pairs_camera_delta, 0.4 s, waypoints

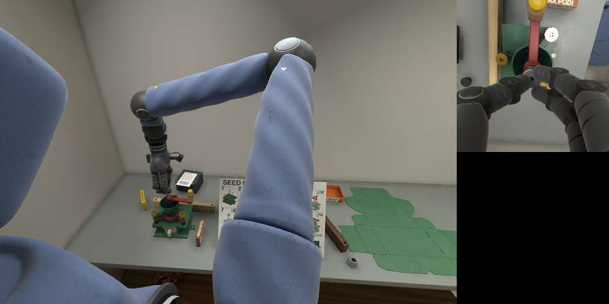R -251 142 861, 0 85 52, -5 52 -85, 0, tips 0 -14 176, 15 9 178, -15 9 178. Base. Camera 798, -1 -86 -51

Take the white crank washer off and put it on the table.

position x=-4 y=+0 z=-3 rotation rx=+0.0 ry=+0.0 rz=-0.1 grip=-1 thumb thumb_x=+0 thumb_y=+26 thumb_z=-14 index index_x=+0 index_y=-20 index_z=-10 middle middle_x=+0 middle_y=-23 middle_z=-12 | base forward=+0 left=+0 turn_left=+0.0
